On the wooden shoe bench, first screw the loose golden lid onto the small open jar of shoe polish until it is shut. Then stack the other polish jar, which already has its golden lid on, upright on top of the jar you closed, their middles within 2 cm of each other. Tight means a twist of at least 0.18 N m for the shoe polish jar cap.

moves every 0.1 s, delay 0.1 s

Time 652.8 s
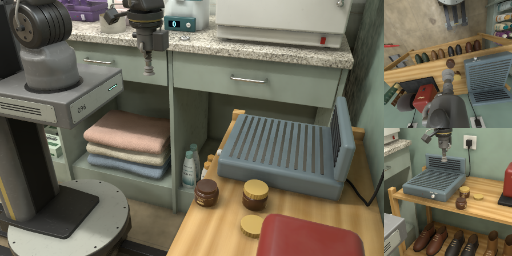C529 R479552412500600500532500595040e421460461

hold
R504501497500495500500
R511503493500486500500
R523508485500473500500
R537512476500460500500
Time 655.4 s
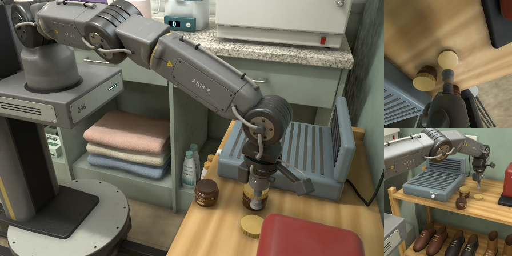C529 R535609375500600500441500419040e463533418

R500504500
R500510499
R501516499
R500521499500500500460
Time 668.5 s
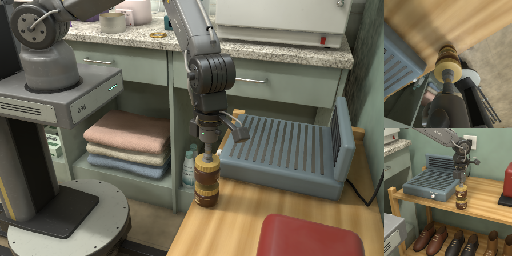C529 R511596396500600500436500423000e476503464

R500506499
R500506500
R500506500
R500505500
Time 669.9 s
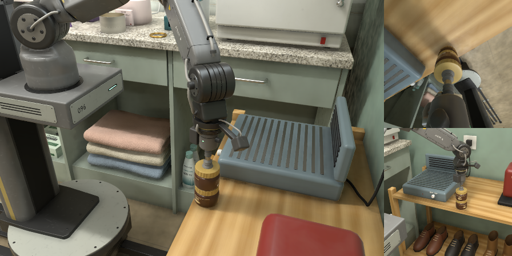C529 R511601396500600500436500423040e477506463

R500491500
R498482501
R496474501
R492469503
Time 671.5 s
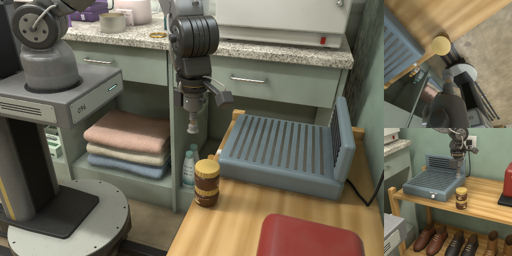C529 R502580399500600500436500423040e468490469

hold
hold
hold
hold
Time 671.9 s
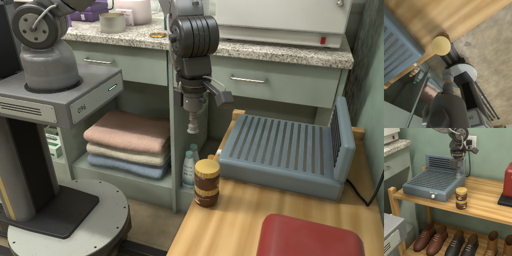C529 R502580399500600500436500423040e468490469

done
